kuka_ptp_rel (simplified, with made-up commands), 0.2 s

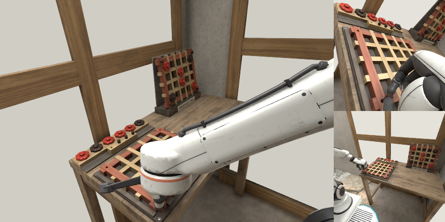R joints -23 -14 135 -67 66 83, 472 24 55, 5 -6 -100, 63 -77 7, 1, tips 24 50 154, 26 80 156, 9 64 89, -14 60 79, -31 60 72. Torso joints 343. Base. Camera 213 332 524, 50 -75 -44, -84 -53 -6

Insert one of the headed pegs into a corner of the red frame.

PTP_REL {A1 0.05, A2 0.12, A3 0.20, A4 -0.07, A5 -0.30, A6 0.36}
GRIP(0.0)
